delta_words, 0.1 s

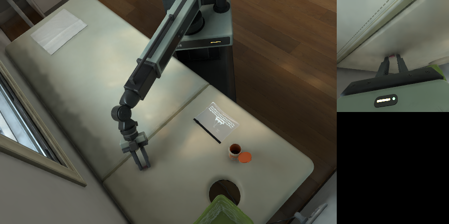R -325 1063 321, 20 72 -66, 96 0 29, 26. Camera 1081, -18 87 47, 98 20 0

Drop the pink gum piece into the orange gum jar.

R right 0 tipaway 0 close 4
